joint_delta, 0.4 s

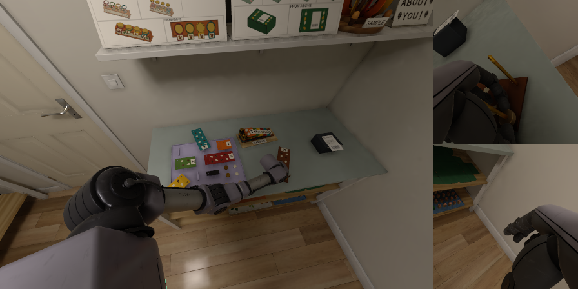R joints -7 17 133 17 -87 5, 410 -300 147, 0 0 -100, 99 15 0, 96, tips 15 -12 123, 26 105 124, 5 106 125, -16 106 122, -40 102 103. L joints 33 -2 54 3 -50 -8, 663 241 2, 0 0 -100, -99 12 0, 7, tips 15 -30 108, 22 -60 109, 5 -45 65, -12 -42 58, -27 -39 53. Torso joints 557. Base. Head 65 54. Camera 191 67 802, 25 54 -80, 91 -42 0

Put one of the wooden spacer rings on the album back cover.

Rt500500500 L500500503500498500501t500501500i500499500m500501500r500500500l500501501 B500500500
